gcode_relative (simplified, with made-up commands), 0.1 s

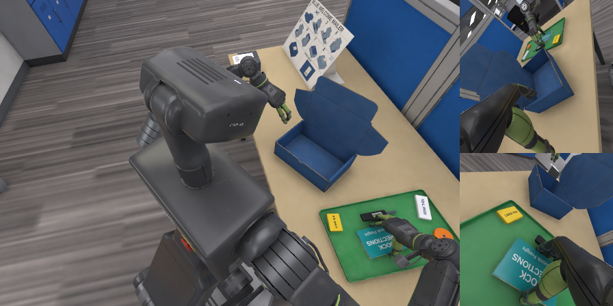R 424 -359 798, 0 1 -100, 45 89 1, 90, tips 15 -5 125, 21 100 126, 4 100 125, -12 99 122, -28 87 109. L 494 203 928, 17 -1 -99, -16 99 -3, 96, tips 15 12 123, 23 -106 124, 6 -106 125, -10 -40 66, -22 -39 60. Base. Camera -75 -252 1664, 34 48 -81, 75 -66 -7

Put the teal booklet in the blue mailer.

T1 G91 G1 X0.0 Y0.0 Z0.0 A0.0 B0.0 C0.0 S72.2
T1 M100 (thumb) 0.0 5.6 0.1
T1 M100 (index) 0.0 -1.8 0.0
T1 M100 (middle) 0.0 -1.6 -0.3
T1 M100 (ring) 0.1 -1.0 0.0
